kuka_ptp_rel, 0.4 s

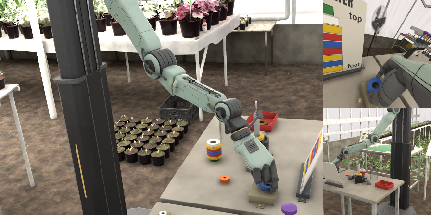R joints 25 35 44 -7 -41 30, 746 -300 52, 15 14 -98, 67 -74 0, 33, tips 20 20 149, 19 90 150, 8 54 78, -13 51 69. Torso joints 812. Base. Camera 973 -1481 815, -41 83 -37, 91 40 -9

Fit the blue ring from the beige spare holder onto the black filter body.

PTP_REL {A1 -0.11, A2 -0.03, A3 -0.21, A4 -0.60, A5 0.18, A6 0.95}
GRIP(35.3)
SET_thumb({thumb_x 0.1, thumb_y -4.3, thumb_z 0.1})
SET_index({index_x -0.1, index_y 4.6, index_z 0.2})
